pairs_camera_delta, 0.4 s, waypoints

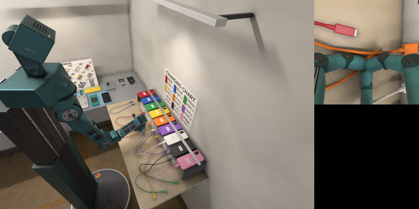R -118 206 1273, 25 43 87, 96 -3 -27, 1, tips 0 -10 136, 5 3 134, -9 5 136. Base. Camera 1016, 3 -74 -67

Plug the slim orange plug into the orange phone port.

position x=-4 y=-8 z=-12 grip=-1 thumb thumb_x=+0 thumb_y=+11 thumb_z=-8 index index_x=-11 index_y=-6 index_z=-9 middle middle_x=+14 middle_y=-8 middle_z=-12
